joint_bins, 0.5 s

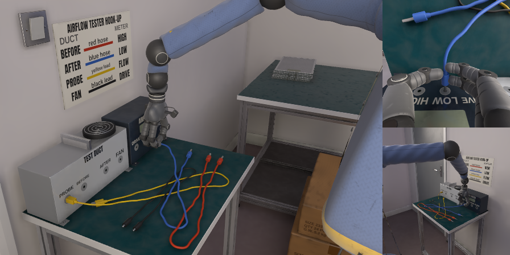R joints 97 21 -124 78 -57 12 47, 898 -136 56, 2 3 -100, -22 98 3, 6, tips 0 -18 159, 15 7 161, -15 15 161. Torso joints 750. Camera 16 696 685, 59 -69 -42, -76 -65 1

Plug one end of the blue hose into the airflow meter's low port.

128 127 128 126 128 129 127 0 128 129 127 128 127 127 128 127 128 128
